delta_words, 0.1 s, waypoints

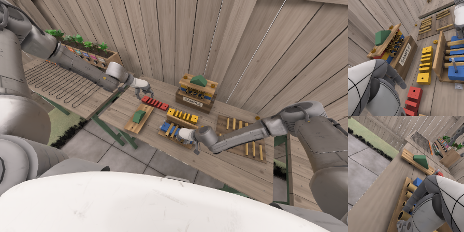R 52 715 281, -3 100 3, -85 -4 52, 7, tips 16 34 134, 17 66 135, 7 48 67, -12 47 60. L -184 566 524, 0 100 0, -95 0 -30, 41, tips 12 -11 134, 16 -91 136, 7 -47 80, -11 -43 71. Base. Camera 771, 0 83 55, 100 0 0

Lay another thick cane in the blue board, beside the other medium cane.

R right 1 down 7 away 2 tipaway 0 close 7t502520493i503482493m500500501r500500500 L right 0 tipaway 0 open 1t500500500i500500500m500500500r500500500 B500500500
